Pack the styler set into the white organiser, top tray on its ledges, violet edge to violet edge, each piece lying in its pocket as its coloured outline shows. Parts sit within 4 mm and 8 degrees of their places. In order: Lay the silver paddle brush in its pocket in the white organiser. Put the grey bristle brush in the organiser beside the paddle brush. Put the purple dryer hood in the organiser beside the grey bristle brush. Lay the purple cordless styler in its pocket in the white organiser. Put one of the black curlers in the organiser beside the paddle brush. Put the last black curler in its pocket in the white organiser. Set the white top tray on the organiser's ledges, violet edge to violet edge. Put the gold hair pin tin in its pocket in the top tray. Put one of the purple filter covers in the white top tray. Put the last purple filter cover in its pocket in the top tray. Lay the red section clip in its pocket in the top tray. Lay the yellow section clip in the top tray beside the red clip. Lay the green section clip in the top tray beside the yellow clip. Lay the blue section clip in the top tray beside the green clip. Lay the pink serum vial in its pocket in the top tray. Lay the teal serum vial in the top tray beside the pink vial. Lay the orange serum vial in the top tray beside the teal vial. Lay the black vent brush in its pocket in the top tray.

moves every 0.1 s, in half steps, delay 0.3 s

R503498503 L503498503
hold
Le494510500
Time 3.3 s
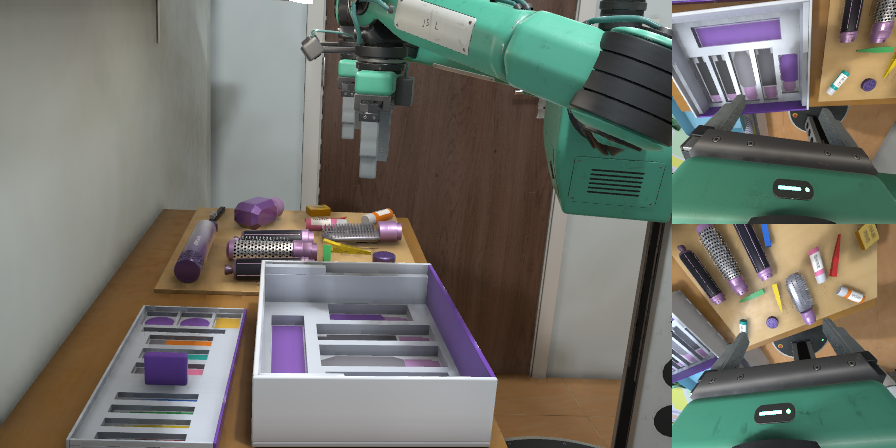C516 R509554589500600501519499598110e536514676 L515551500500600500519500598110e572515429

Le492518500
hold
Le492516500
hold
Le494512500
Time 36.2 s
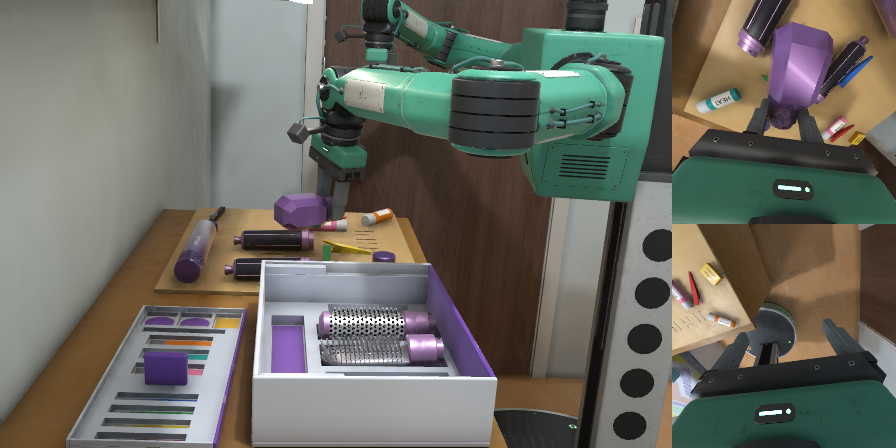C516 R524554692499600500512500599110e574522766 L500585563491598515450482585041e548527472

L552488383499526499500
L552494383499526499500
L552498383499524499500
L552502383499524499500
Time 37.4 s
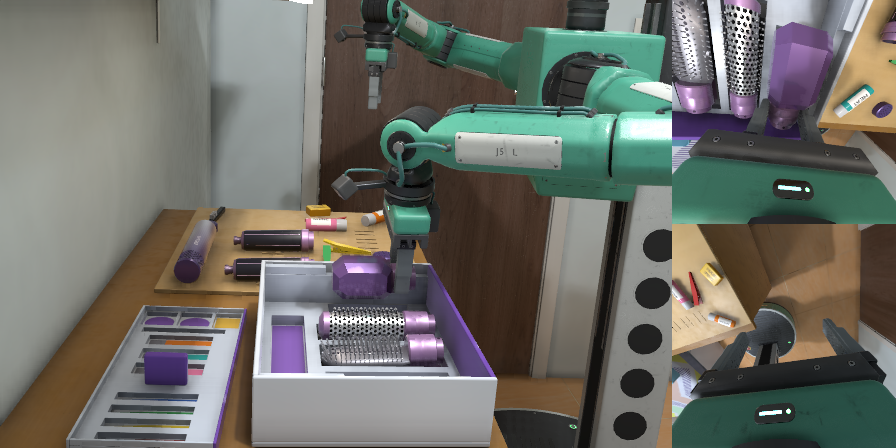C516 R524554691499600500512500599110e574522766 L526594503499598518492482598041e611533454

hold
hold
hold
L501496504
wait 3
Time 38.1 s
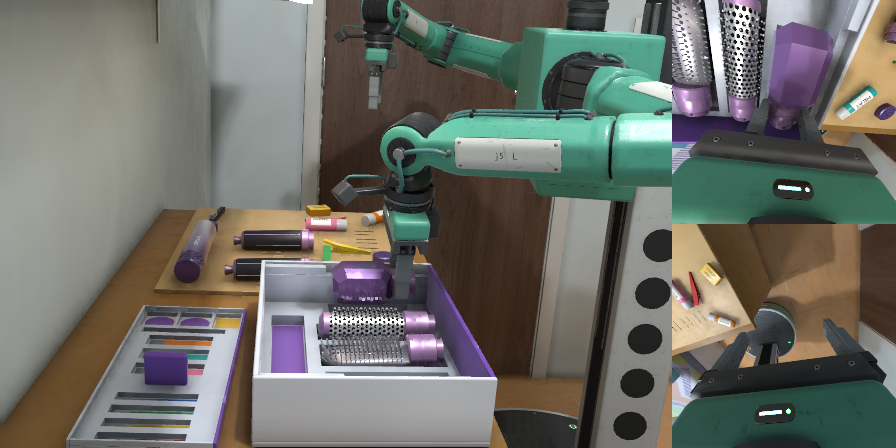C516 R524554691499600500512500599110e574522766 L526595503499598518492482598041e611532454

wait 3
L500508508499500507500
L499520513499500513500
L502520510499500513500
L501516504499500510500
L501522501500500506500
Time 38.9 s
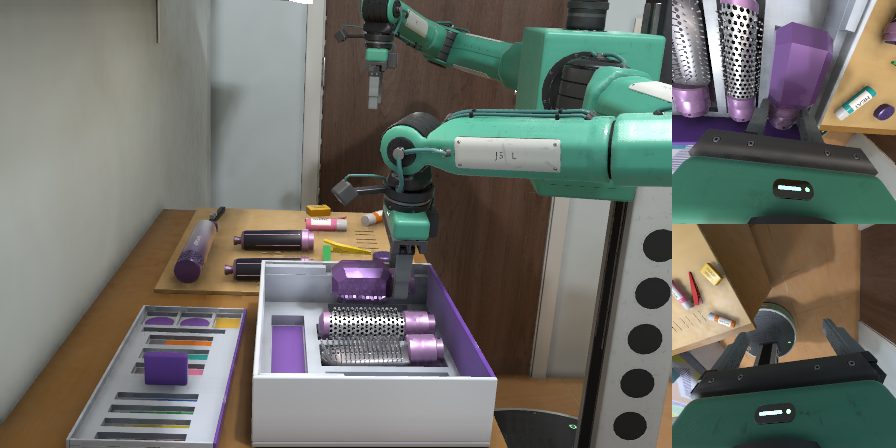C516 R524554691499600500512500599110e574522766 L526596504497598517493482598041e611532454

L503526500
L506516500
L509504503
L509500503500500494500
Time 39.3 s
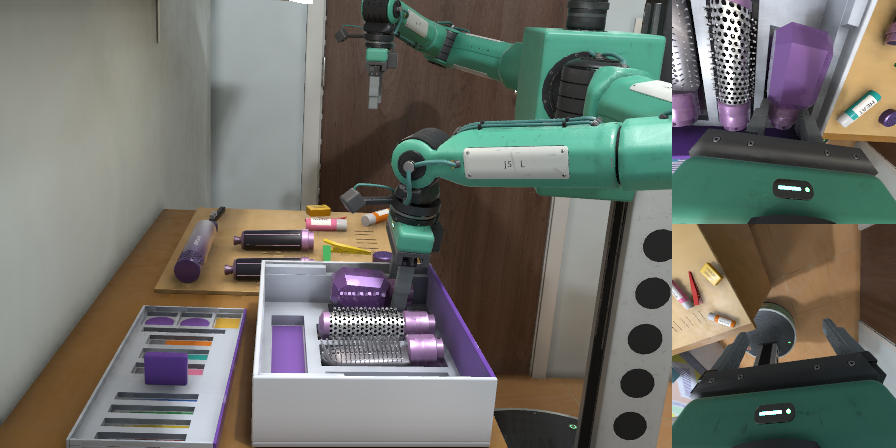C516 R524554691499600500512500599110e574522766 L526601505490598517494482598041e613532454

L504500501500500489500
L503502500501500487500
L501502501501500490500
hold
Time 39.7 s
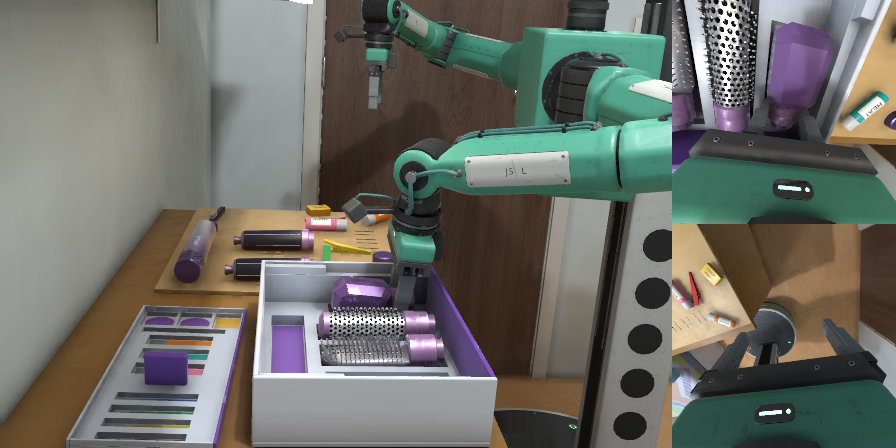C516 R524554691499600500512500599110e574522766 L526604505491598517493483598041e613532454

hold
L503498500
hold
L503498500500500497510
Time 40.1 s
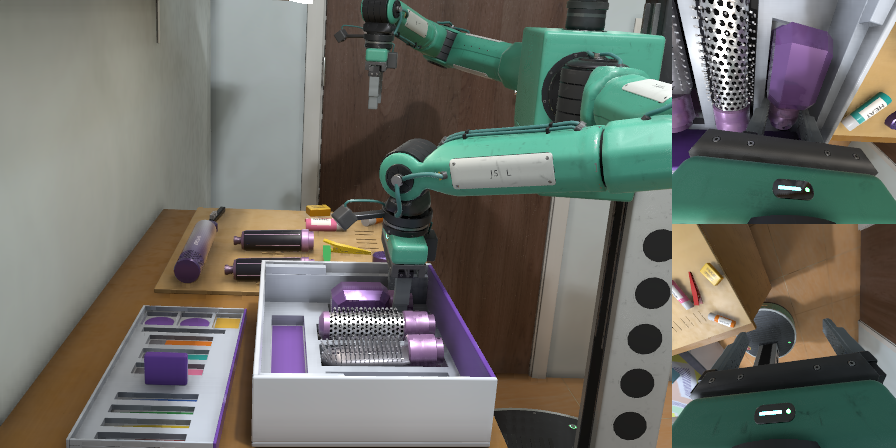C516 R524554691499600500512500599110e574522766 L526604506498598518492482598041e608532454

L503498500500500497503
L503498500500500500500
L501490499
L500478497
